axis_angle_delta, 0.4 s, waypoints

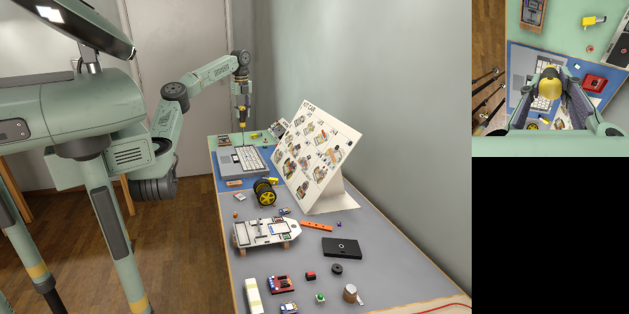R 737 370 191, 0 1 -100, 99 -13 0, 31. Base. Camera 125 -665 555, 43 79 -44, 86 -50 -5

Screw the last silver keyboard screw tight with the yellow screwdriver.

position: 0.2 -0.1 -0.2; rotation: -0.01 0.00 -1.00 55.0; gripper: 2.2
base: -0.1 0.0 0.0
